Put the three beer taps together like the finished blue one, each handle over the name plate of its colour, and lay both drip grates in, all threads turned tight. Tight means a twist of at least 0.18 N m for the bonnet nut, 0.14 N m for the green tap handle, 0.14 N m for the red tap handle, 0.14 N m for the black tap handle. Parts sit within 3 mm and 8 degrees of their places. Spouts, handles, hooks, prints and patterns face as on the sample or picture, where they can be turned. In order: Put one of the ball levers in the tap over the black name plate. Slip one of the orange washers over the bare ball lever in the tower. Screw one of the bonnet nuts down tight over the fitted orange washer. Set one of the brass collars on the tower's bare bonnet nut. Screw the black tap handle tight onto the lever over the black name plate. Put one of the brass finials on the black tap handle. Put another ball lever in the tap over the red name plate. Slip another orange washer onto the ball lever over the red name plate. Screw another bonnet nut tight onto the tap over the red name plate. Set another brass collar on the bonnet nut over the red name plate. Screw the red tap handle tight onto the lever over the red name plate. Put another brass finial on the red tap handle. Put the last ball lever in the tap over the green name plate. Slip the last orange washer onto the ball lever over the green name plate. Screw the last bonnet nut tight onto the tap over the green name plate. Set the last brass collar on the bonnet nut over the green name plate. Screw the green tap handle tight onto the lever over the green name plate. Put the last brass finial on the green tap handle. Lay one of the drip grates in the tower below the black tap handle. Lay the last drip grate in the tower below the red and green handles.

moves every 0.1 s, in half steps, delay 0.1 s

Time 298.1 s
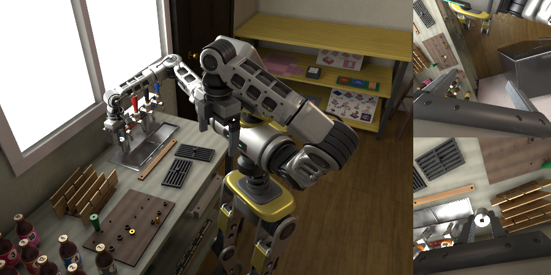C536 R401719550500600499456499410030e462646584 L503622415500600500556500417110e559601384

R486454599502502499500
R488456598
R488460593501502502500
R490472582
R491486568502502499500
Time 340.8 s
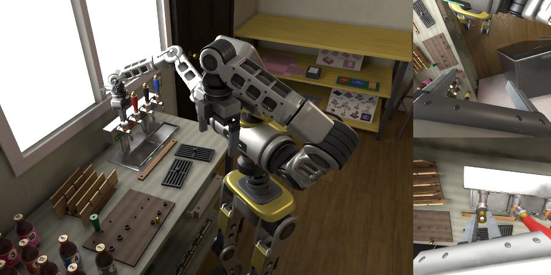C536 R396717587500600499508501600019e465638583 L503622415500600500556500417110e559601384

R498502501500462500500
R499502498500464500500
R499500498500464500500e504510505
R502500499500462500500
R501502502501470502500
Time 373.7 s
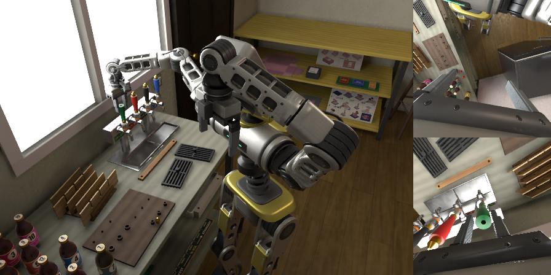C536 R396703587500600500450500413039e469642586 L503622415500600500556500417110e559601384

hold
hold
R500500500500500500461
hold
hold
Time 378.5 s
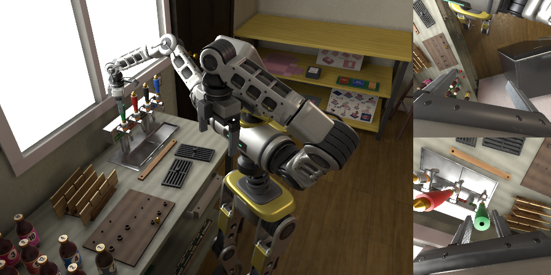C536 R396704587500600501518501402044e462621572 L503622415500600500556500417110e559601384

R500482500
R500464500
R500446500
R502436499
R513446495500496500500e523478497
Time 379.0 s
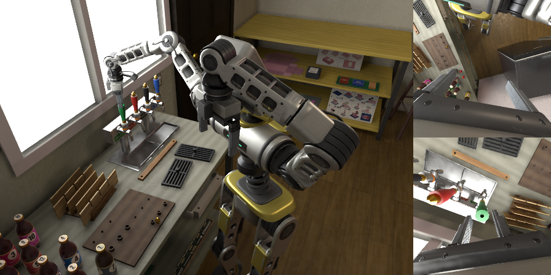C536 R396693587500600501518501402044e464617571 L503622415500600500556500417110e559601384

R528466489500488500500
R549498482499474498500
R566524475499460498500
R579544470500450500500
R587554469500446500490
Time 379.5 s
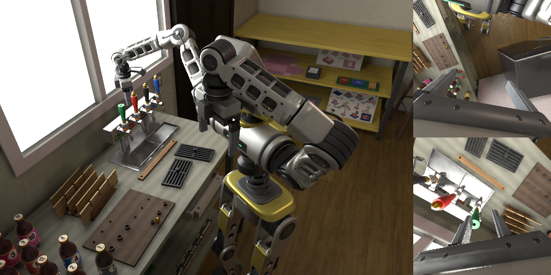C536 R408692583500600501541501409044e474612572 L503622415500600500556500417110e559601384

R590560466500444500500
R586562461500442500500
R581562454499442498500e539502512
R576564448499442498500e526504511
R568564438499444498500e506502504
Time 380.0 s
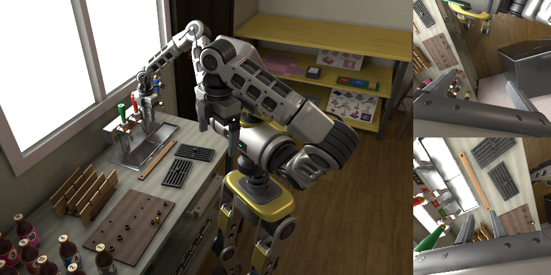C536 R432709572499600500582501443034e488610576 L503622415500600500556500417110e559601384

R558562429500444500500e487502499
R547562420500442500500e462506496
R539560415499442498500e439512494
R530558410499444498500e422526495
R522556407500444500500e416548502
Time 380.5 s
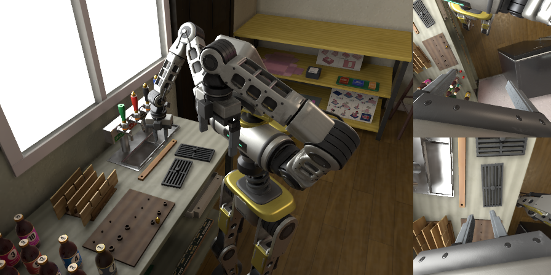C536 R445726551500600500600500494034e482612575 L503622415500600500556500417110e559601384

R515554403500444500500
R508552402500442500500
R501550400500442500500
R494548401501444502500
R491542409499448503500
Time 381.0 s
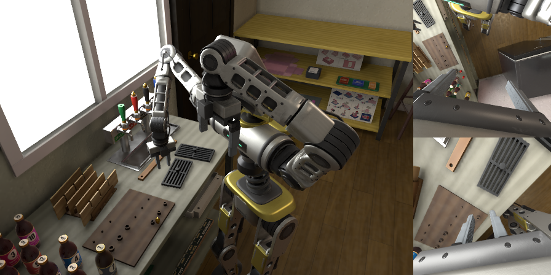C536 R448741524501600500588499547034e459636579 L503622415500600500556500417110e559601384

R490536418498454501500
R490536418500456500500e491678471
R492540406500450500500e488668438
R491544398500444500500e483644416
R492546400500444500500
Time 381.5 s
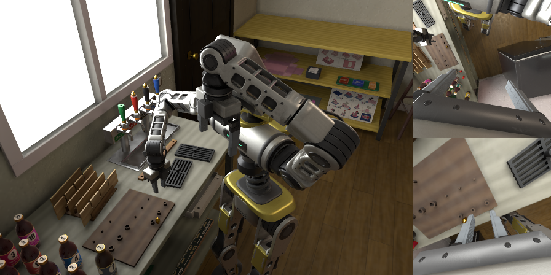C536 R446751500500600500557500582034e453684573 L503622415500600500556500417110e559601384

R494546412500448500500
R495546429500456500500
R497542450498468501500
R498534473498482501500
R500522489498492501500
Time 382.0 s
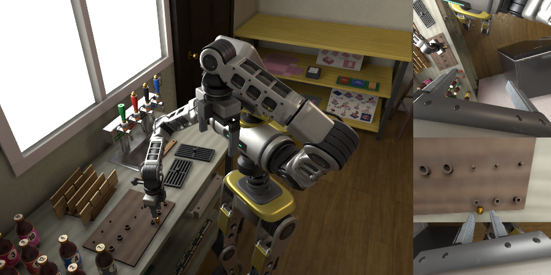C536 R444764480500600500520500598034e450705553 L503622415500600500556500417110e559601384

R500510496
hold
hold
R503506501500502500500
R503514501
R502524499500502500500
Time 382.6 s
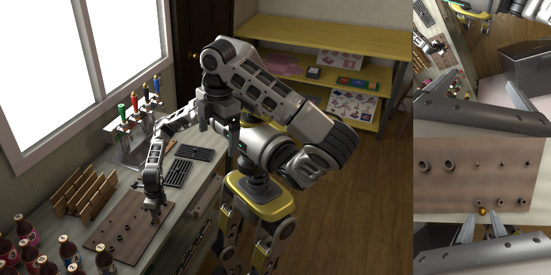C536 R444766480500600500519500598034e450706551 L503622415500600500556500417110e559601384

R500530500
R498526501
R500518500
R500512500
R500506500
